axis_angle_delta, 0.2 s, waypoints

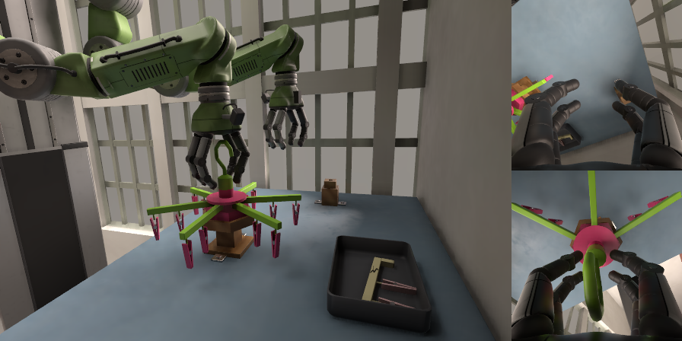R 443 154 146, 0 0 -100, -30 -96 0, 39, tips 18 -27 147, 18 27 147, -18 26 147, -18 -26 147. L 443 430 184, 0 -1 -100, 25 97 -1, 52, tips 19 34 147, 18 -34 147, -18 -34 147, -18 34 146. Base. Camera 837 -264 283, -57 79 -21, 81 58 -5

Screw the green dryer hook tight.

right position: 0.0 -0.9 0.0; rotation: 0.00 0.00 1.00 29.6; gripper: 4.0; thumb: 0.0 -0.1 0.0; index: 0.0 0.1 0.0; middle: 0.0 0.0 0.0; ring: 0.0 0.0 0.0
left position: 0.1 0.0 -0.1; rotation: -0.45 0.89 0.08 0.2; gripper: 5.2; thumb: 0.0 0.0 0.0; index: 0.0 0.0 0.0; middle: 0.0 0.0 0.0; ring: 0.0 0.0 0.0
base: 0.0 0.0 0.0
